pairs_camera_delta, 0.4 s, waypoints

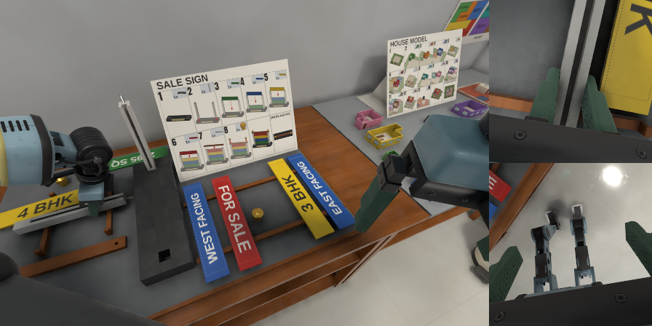R 186 71 230, -1 69 72, 97 19 -18, 110. L -410 120 612, -35 74 58, -36 -68 64, 24. Base. Head 15 46. Camera 560, 0 -69 -72

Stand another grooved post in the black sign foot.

L: position x=+1 y=-11 z=-12 grip=-24
